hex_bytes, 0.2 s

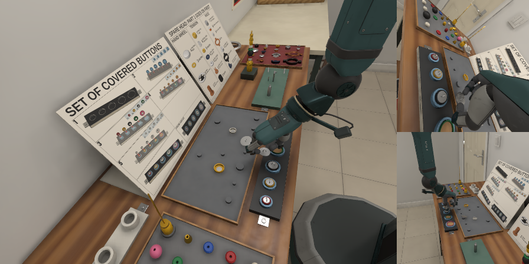R 127 429 361, -8 98 20, -98 -3 -22, 13, tips 17 27 106, 17 66 108, 6 43 67. Camera 474, -8 68 73, 99 12 0

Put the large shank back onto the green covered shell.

79D6C481A82980585FE5D800800800800800800800800800
